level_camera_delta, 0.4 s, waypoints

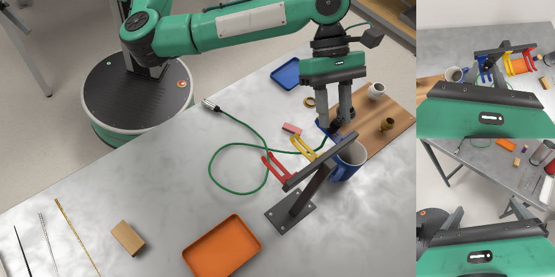R -474 574 634, 66 64 -40, -27 -29 -92, 110. L 257 513 364, 17 71 -68, -96 -3 -27, 34. Camera 794, 2 85 52, 100 -3 0

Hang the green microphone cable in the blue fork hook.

R500500500500500500500 L500498503500500500516
